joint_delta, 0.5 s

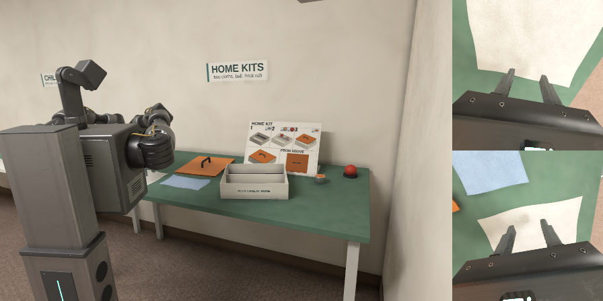R joints 102 -15 -122 53 -68 30 89, 599 29 53, 0 0 -100, -95 32 0, 52. L joints 105 9 -133 60 -61 32 -145, 662 209 54, 0 0 -100, -95 32 0, 52. Torso joints 649. Base. Camera -790 -627 594, 95 15 -29, 14 -99 -5

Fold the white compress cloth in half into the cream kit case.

R450494484477524471496500 L453496496480527474502500 B500500500
